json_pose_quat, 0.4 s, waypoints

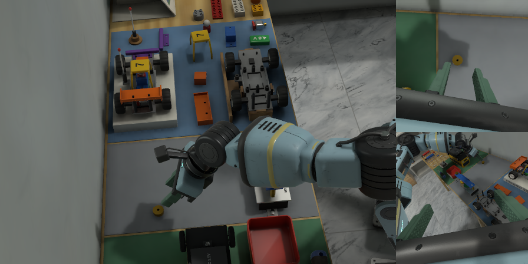R 408 -38 1158, 15 87 -48, 97 -22 -10, 110. L 647 488 856, 53 4 -85, 8 -100 0, 40. Base. Camera 373 1171 1887, 18 -63 -75, -97 -23 -5
{"right": {"position": [0.408, -0.038, 1.158], "rotation": [0.350, -0.687, -0.518, -0.371], "gripper": 0.110}, "left": {"position": [0.647, 0.488, 0.856], "rotation": [0.009, -0.961, -0.038, -0.275], "gripper": 0.040}, "base": [0.000, 0.000, 0.000]}

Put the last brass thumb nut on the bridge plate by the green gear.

{"right": {"position": [0.409, -0.038, 1.157]}, "left": {"position": [0.677, 0.498, 0.843], "rotation": [0.058, -0.930, -0.183, -0.313]}, "base": [-0.001, 0.000, 0.000]}
